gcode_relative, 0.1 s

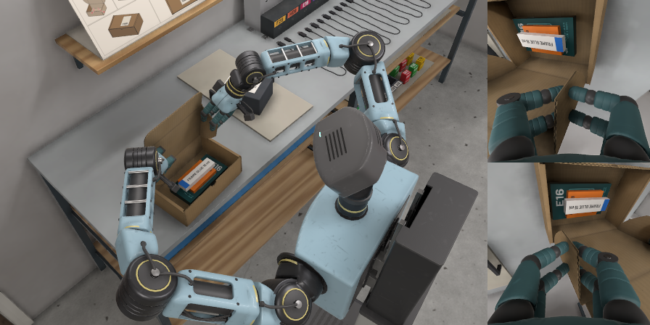R 541 -119 174, 42 33 -84, -3 93 36, 0, tips 19 -6 130, 19 8 131, -19 8 131, -19 -6 130. L 562 96 156, 38 -39 -84, 14 92 -36, 0, tips 19 7 108, 19 -9 109, -19 -8 110, -19 7 108. Base. Camera -98 549 1122, 39 -49 -78, -81 -58 -3

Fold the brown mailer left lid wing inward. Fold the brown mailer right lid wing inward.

T1 G91 G1 X-0.8 Y0.5 Z-0.2 A0.3 B-0.8 C0.1 S0.0
T1 M100 (thumb) 0.0 -1.0 1.0
T1 M100 (index) 0.0 2.0 1.0
T1 M100 (middle) 0.0 1.4 0.4
T1 M100 (ring) 0.0 -2.0 1.8
T2 G91 G1 X-0.9 Y0.0 Z0.2 A0.2 B-0.7 C-0.1 S0.0
T2 M100 (middle) 0.0 -0.2 1.2
T2 M100 (ring) 0.0 1.8 1.1
